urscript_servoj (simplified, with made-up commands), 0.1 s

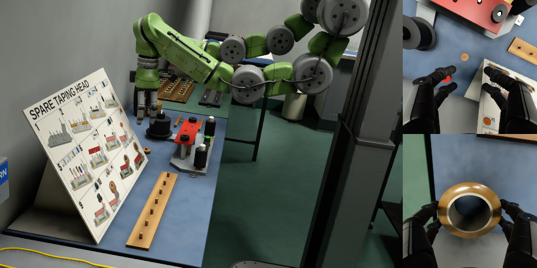R joints 3 39 18 39 140 118 40, 657 -227 43, 0 0 -100, -13 99 0, 108, tips 19 -62 147, 18 61 147, -18 62 147, -18 -61 146. L joints -2 14 45 58 110 160 43, 575 182 128, -1 -1 -100, -38 93 0, 51, tips 19 33 147, 18 -34 147, -18 -33 147, -18 33 147. Torso joints 768. Base. Camera 321 1301 525, 6 -93 -35, -99 -12 13
right: servoj([0.0516, 0.6827, 0.3133, 0.6762, 2.4497, 2.0543, 0.7009])
right: rq_move(37)
right: set_thumb([0.019, -0.062, 0.147])
right: set_index([0.018, 0.061, 0.147])
right: set_middle([-0.018, 0.062, 0.147])
right: set_ring([-0.018, -0.061, 0.146])
left: servoj([-0.0272, 0.2467, 0.7832, 1.0125, 1.9134, 2.7967, 0.7534])
left: rq_move(152)
left: set_thumb([0.019, 0.033, 0.147])
left: set_index([0.018, -0.034, 0.147])
left: set_middle([-0.018, -0.033, 0.147])
left: set_ring([-0.018, 0.033, 0.147])
set_torso([0.768])
set_base([0.000, 0.000, 0.0000])

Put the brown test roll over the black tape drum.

right: servoj([0.0426, 0.6537, 0.3587, 0.6971, 2.4183, 2.1100, 0.6783])
right: rq_move(77)
right: set_thumb([0.019, -0.034, 0.148])
right: set_index([0.018, 0.019, 0.144])
right: set_middle([-0.018, 0.019, 0.145])
right: set_ring([-0.018, -0.018, 0.144])
left: servoj([-0.0269, 0.2444, 0.7856, 1.0131, 1.9126, 2.7978, 0.7522])
left: rq_move(153)
left: set_thumb([0.019, 0.034, 0.147])
left: set_ring([-0.018, 0.034, 0.147])
set_base([0.000, 0.000, -0.0002])
